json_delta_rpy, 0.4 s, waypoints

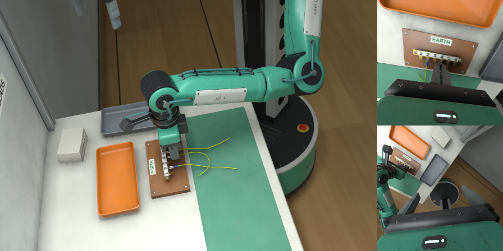R 576 -23 328, 0 0 -100, 0 -100 0, 110. L 644 206 37, -1 1 -100, -71 -71 0, 3. Camera 1160 775 912, -50 -49 -72, -59 79 -13

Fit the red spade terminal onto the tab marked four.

{"right": {"position": {"x": 1.9, "y": -2.5, "z": -0.9}, "rotation": {"roll": 0.1, "pitch": 0.0, "yaw": 0.0}}, "left": {"position": {"x": 1.4, "y": -3.0, "z": 0.5}, "rotation": {"roll": -0.4, "pitch": -0.4, "yaw": -0.6}, "grip": 0.00}}
